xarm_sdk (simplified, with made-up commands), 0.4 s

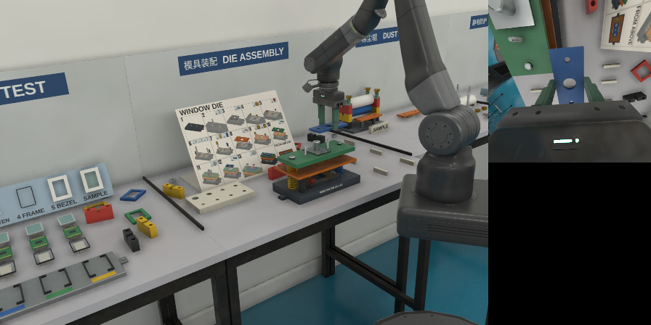R 431 -250 170, 0 0 -100, 81 -58 0, 55. Base. Camera 127 1200 600, 38 -86 -35, -92 -38 -7
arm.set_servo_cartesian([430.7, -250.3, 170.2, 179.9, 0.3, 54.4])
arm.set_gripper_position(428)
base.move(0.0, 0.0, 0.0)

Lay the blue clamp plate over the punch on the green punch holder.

arm.set_servo_cartesian([433.5, -161.6, 198.2, 180.2, 0.0, 54.4])
arm.set_gripper_position(351)
base.move(0.1, -0.1, 0.0)
